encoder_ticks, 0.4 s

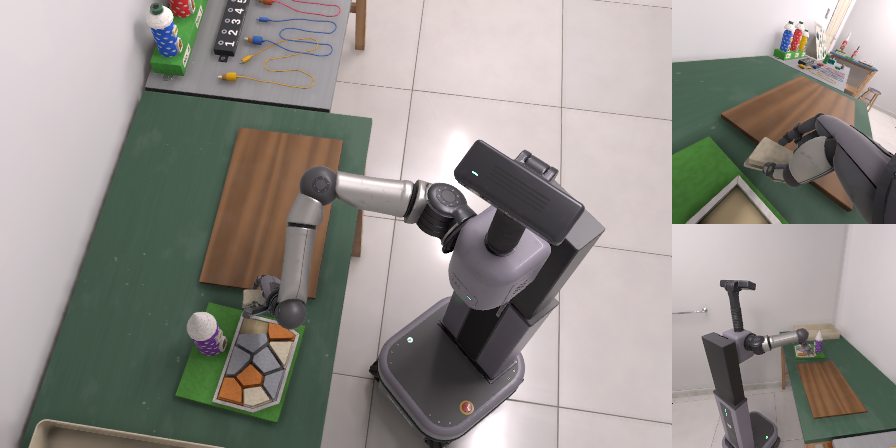R joints 109 49 52 100 69 102 7, 497 -329 989, 40 -32 -86, -61 -79 1, 17, tips 13 20 104, 13 60 105, 6 37 53, -8 36 47. Torso joints 830. Base. Camera 700 300 2614, -26 -37 -89, -80 60 -1
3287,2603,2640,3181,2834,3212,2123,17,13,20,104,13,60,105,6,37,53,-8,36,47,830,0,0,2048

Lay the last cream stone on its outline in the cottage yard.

3205,2388,2646,2901,2991,3212,2182,1,13,27,103,14,53,103,6,38,53,-8,36,47,830,0,0,2048
